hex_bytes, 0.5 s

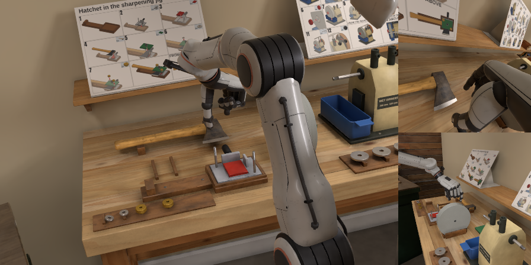R -2 608 1316, -8 99 13, 60 -6 80, 46, tips 21 20 177, 21 113 178, 9 62 106, -14 57 94, -30 55 85. Base. Camera 743, -5 45 89, 99 10 0

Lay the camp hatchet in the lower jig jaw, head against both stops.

96D9438F276183CC22A9D800800800800800800800800800800800800800800800800800800
